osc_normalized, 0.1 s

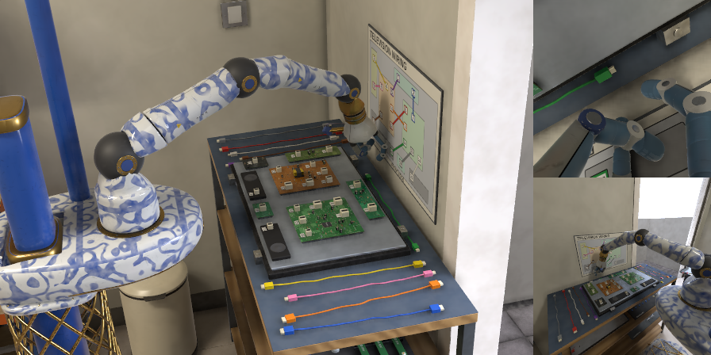R 728 233 64, 29 16 -94, 79 52 33, 43, tips 0 29 103, 26 15 147, -26 14 145. Base. Camera 124 -1533 1053, 15 86 -49, 98 -21 -6

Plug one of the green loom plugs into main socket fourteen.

[0.000, 0.000, 0.000, 0.000, 0.000, 0.000, 0.28, 0.000, 0.000, 0.000, 0.000, 0.000, 0.000, -0.005, 0.005, 0.006, 0.000, 0.000, 0.000]
